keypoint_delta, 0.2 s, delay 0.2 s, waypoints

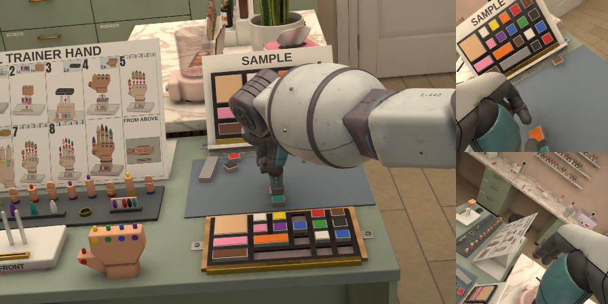R 41 161 1406, 0 100 0, -100 0 -2, 119, tips 21 -14 152, 30 130 154, 6 130 155. L 28 635 1112, 0 100 0, 8 0 -100, 14, tips 25 -34 133, 26 -82 136, 8 -54 93. Camera 628, -4 45 89, 100 10 0

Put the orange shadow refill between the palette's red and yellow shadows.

R500500500500501500500500500 L501515506499501497499500506t500500500i500500500m501500500
